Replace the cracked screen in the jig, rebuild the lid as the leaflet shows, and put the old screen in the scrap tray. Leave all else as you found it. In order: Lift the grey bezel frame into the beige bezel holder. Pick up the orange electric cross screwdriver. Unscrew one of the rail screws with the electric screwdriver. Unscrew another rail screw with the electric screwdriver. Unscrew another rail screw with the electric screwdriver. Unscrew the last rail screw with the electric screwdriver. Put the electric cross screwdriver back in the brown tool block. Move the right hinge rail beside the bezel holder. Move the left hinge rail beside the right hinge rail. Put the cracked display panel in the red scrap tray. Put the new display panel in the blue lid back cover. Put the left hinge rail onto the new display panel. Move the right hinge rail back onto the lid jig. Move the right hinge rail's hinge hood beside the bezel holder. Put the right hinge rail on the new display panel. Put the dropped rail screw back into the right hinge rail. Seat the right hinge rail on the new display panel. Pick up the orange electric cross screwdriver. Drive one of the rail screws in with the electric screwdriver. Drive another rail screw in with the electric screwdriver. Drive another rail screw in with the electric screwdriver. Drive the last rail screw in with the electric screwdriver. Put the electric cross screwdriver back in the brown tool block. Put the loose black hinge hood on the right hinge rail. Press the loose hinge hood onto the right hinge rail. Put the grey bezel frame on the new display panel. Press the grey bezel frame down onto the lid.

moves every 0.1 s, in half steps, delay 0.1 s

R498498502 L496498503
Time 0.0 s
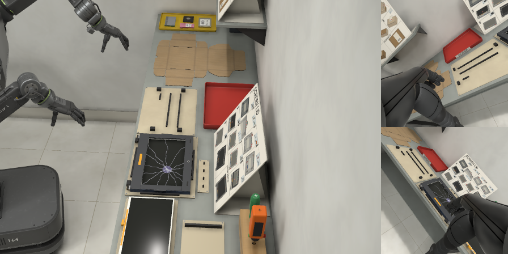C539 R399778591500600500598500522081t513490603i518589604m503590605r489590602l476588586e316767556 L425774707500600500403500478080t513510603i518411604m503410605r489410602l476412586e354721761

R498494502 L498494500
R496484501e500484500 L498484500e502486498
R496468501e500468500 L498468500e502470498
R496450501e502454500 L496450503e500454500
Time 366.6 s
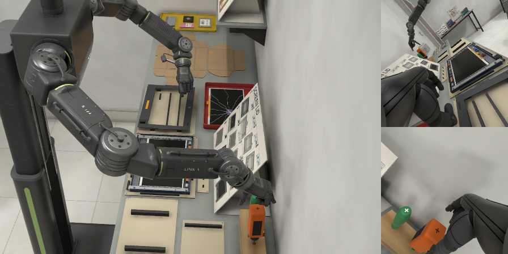C539 R554774500504600505600496506059t512490603i513586605m505537565r492533559l482533552e458711481 L495805669500597474486526596017t514481590i514439592m506464563r492466555l482467550e436723704

R486498503 L500500492
R461496507 L505500473
R429496513 L509500451
R398496519 L511500439
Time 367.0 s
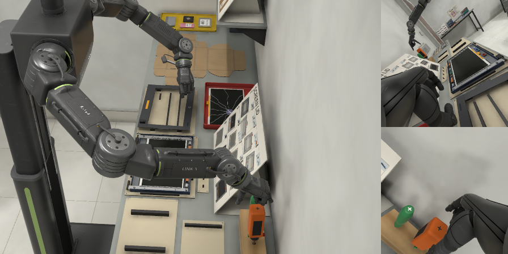C539 R550774500504600504600496506059t512490603i513585605m505536563r492533556l482533550e456711480 L496805667500597474486526596017t514481590i514439592m506464563r492466555l482467550e437724703

R377496525 L512502435
R364498532 L512502433
R365500540500494502500t500501500i500502499 L514502434500500500500
R370508553500486502500 L514502434
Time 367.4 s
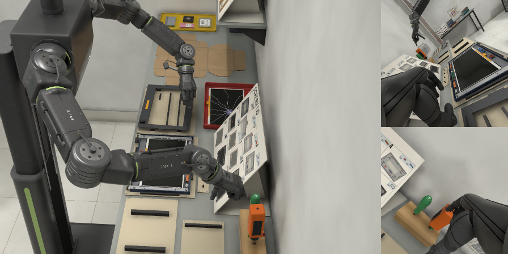C539 R528773505505600504600495507058t512490603i513585605m505536563r492533556l482533550e439709467 L498806654499597474486525596017t514481590i514439592m506464563r492466555l482467550e440726700

R380518567500478502500t500503501i500501500 L514502434
R393530581500468502500i500501500e467500488 L514502434e527510479
R409538590500460502500t500505501i500499500e487510498 L514502434500500500500
R426544595500454502500t500513502i500491502m500500499r500500499e505518507 L514502434
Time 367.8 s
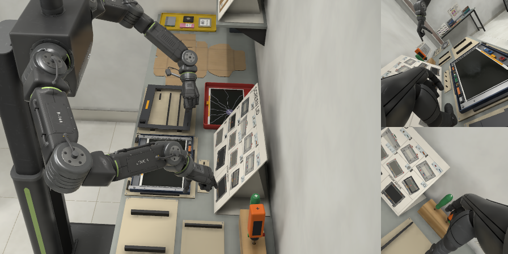C539 R509777518504600504597495523055t513493604i513585605m505536563r492533556l482533550e432709464 L501806643499597474486525596017t514481590i514439592m506464563r492466555l482467550e444728697

R441546599498452500500t500505500i500497500r500501500e521526516 L514502434
R452548599498452500500t500505501i500496501 L514500434
R455546598498452500500t500512501i500488501m500500498r500501498l501501498 L514502436
R455548596500452500500t500501499i500500499m500500501r500499500l501500500 L514502434
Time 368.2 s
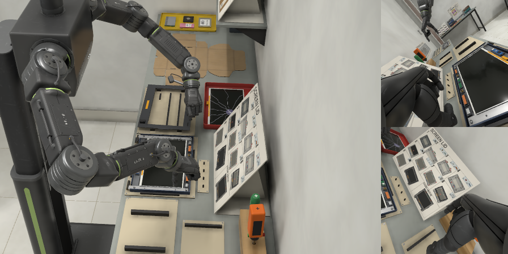C539 R501785532503600503589496546045t513500605i513579606m505536562r492534555l482533550e434712466 L504807633499597474486525596017t514481590i514439592m506464563r492466555l482467550e447730694

R455546596500452500500t500499499i500502499m500500501r500499500 L514502434
R455548596500452500500t500497499i500505498 L513500439
R457546596498452500500t500502499i500499499 L511500449
R459546595498452500500 L504500469
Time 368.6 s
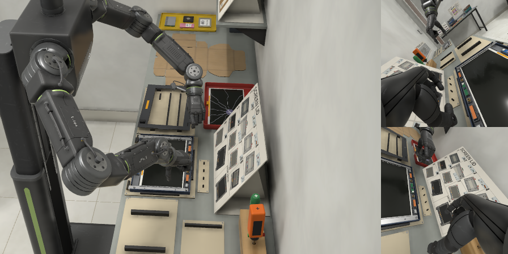C539 R494793549502600503573497569041t513503605i513577606m505536562r492533555l482533550e440718472 L507807622499597474486525596017t514481590i514439592m506464563r492466555l482467550e451733688

R457546596498452500500t500504500i500495500e559526554 L501500486
R457546596498452500500t500504500i500494500e562522559
R457546596498452500500t500505500e564522567
R457546596498452498500i500495500e563520574
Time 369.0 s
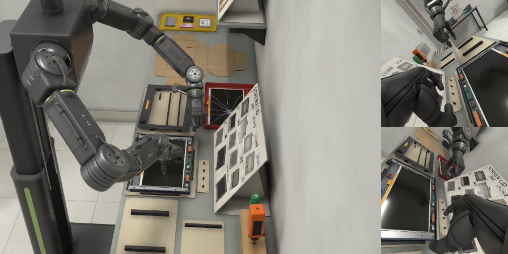C539 R487801565501600502550498586033t513508604i513571605m505536563r492533555l482533550e450723480 L507807619499597474486525596017t514481590i514439592m506464563r492466555l482467550e453734686

R457546594498452498500t500504500i500495500
R457546594498454500500t500504500i500495500
R459546593498454500500t500507500i500493500m500500499
R459544593498454500500t500500501i500499500m500501500
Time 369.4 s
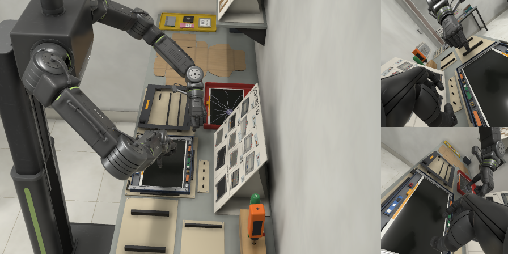C539 R479811583500600501521499598024t513514604i513565605m505536562r492533555l482533550e463727498 L507807619499597474486525596017t514481590i514439592m506464563r492466555l482467550e453734686

R461540587500456500500t500504500i500496500
R467532571500464498500t500506499i500493499
R475524552500474498500t501517496i501482496m500500498r500501498l500500498
R483514528t500501500i500499500m500499500r500501500l500500501
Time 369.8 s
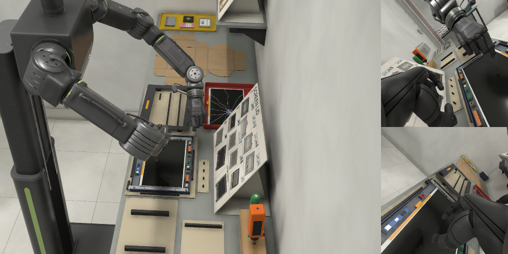C539 R474817595500600500500500600017t513518604i513559605m505537562r492533555l482533550e469727512 L507807620499597474486525596017t514481590i514439592m506464563r492466555l482467550e453734686

R492504512500494500500t500497501r500500501l500500501
Rm500500501
R498498498
hold
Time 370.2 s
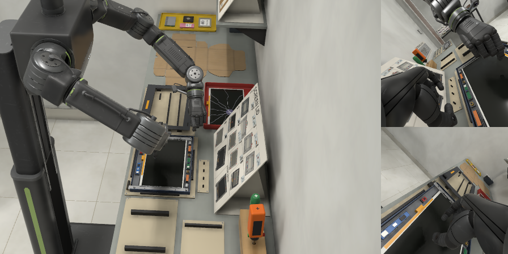C539 R473818598500600500496500600017t513519604i513560605m505536562r492534556l482533550e471727518 L507807620499597474486525596017t514481590i514439592m506464563r492466555l482467550e453734686

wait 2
B500502500
B498509500
B494520500
B491531500
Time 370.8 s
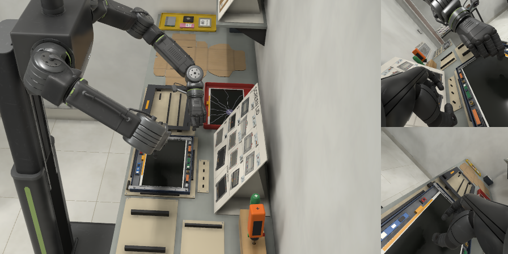C539 R473818599500600501496499600018t513518605i513560605m505537562r492534556l482533550e471727519 L507807621499597475486525596017t514481590i514439592m506464563r492466555l482467550e452734688

B488541501
B486550501
B484555500
B483558500
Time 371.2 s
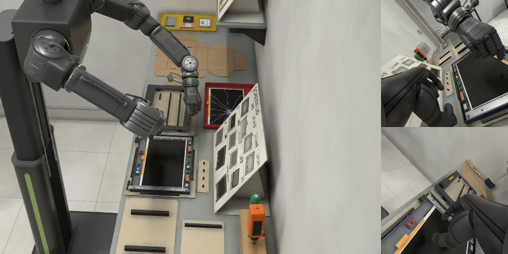C539 R467818622500600500495500600018t513518605i513560605m505537562r492534556l482533550e466727542 L501807644499597474486525596017t514481590i514439592m506464563r492466555l482467550e447734711

B483558501
B484556501
B486551500
B488544500
